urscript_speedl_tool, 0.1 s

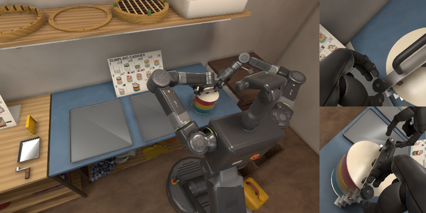R 484 783 840, 0 100 0, -92 0 -39, 31, tips 15 24 124, 24 70 125, 7 70 125, -10 41 66, -22 40 59. L 292 783 779, 1 100 0, 21 0 -98, 30, tips 15 -24 124, 24 -69 125, 6 -69 125, -10 -40 65, -21 -39 59. Base. Camera 985, 4 78 63, 100 -5 0

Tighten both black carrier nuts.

speedl(in_tool([0.000, 0.000, 0.000, 0.00, -0.01, -1.98]), a=5) # right
rq_move(173) # right
set_thumb([0.000, 0.000, 0.000]) # right
set_index([0.000, 0.000, 0.000]) # right
set_middle([0.000, 0.000, 0.000]) # right
set_ring([0.000, 0.000, 0.000]) # right
set_little([0.000, 0.000, 0.000]) # right
speedl(in_tool([-0.004, -0.005, -0.001, 0.02, 0.00, -2.02]), a=5) # left
rq_move(174) # left
set_thumb([0.000, 0.000, 0.000]) # left
set_index([0.000, 0.000, 0.000]) # left
set_middle([0.000, 0.000, 0.000]) # left
set_ring([0.000, 0.000, 0.000]) # left
set_little([0.000, 0.000, 0.000]) # left
set_base([0.000, 0.000, 0.00])
